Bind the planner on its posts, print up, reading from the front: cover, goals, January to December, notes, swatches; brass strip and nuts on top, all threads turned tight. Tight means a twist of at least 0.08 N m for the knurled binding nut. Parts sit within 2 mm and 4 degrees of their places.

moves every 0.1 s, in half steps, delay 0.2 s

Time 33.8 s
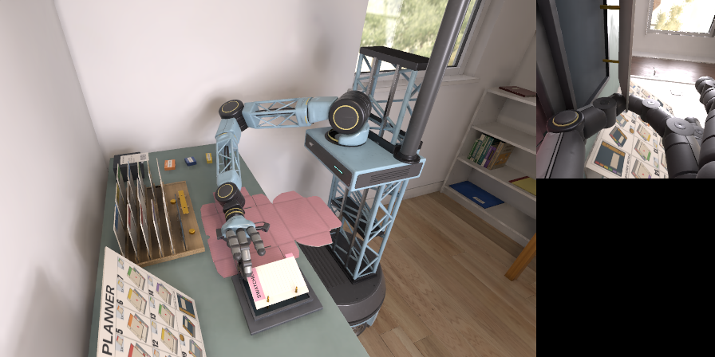C534 R490662381525517405506402484000t500489674i530595676m500509677r470595676e467621559

Rt500514493m500478489
R497498500t500505498m500492497
R494494499t500499500m500500501
R489494495m500501500
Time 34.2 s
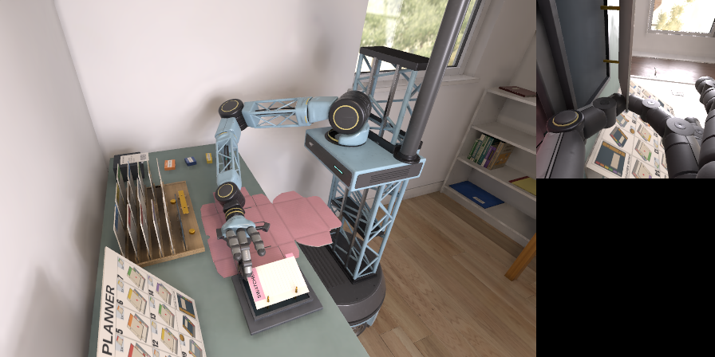C534 R490662381525518405506402483000t500489674i530595676m500509677r470595676e467621559

R472496488
R457494484501498502500t500499500m500500499
R461476491503492508500i500502499m500501499r500502499
R477454502506486515500t500498500i500515492m500503500r500515492
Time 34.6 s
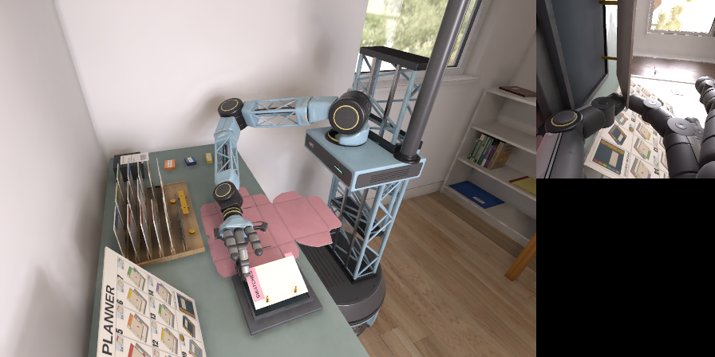C534 R486661380525518405506402483000t500488675i530595676m500510678r470595676e466618557

R488438511508480519500t500498501i500520489r500520489
R493432515511476522500t500498501i500519488r500519488e488364484
R486434522512476523500t500498501i500515489r500515489e498366484
R478440528510474525500i500510492m500501500r500510492e504374482
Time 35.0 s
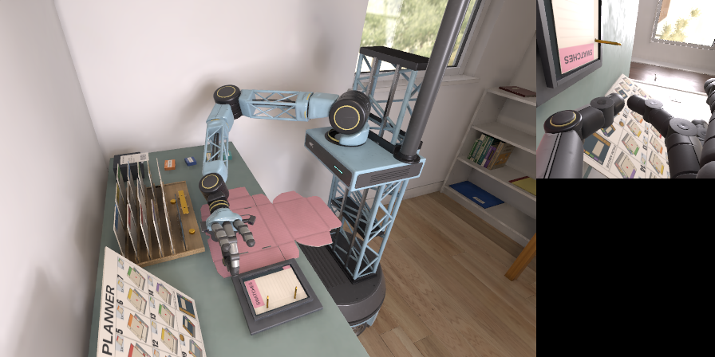C534 R482651381534525409519404480004t500486675i530611668m500513678r470611668e462594553

R468450535510474525500i500506495r500506495e511386485
R458458540512474523500t500499500i500503497r500503497e515400490
R451468548512474523500e515420490
R443474551512474523500e515430490
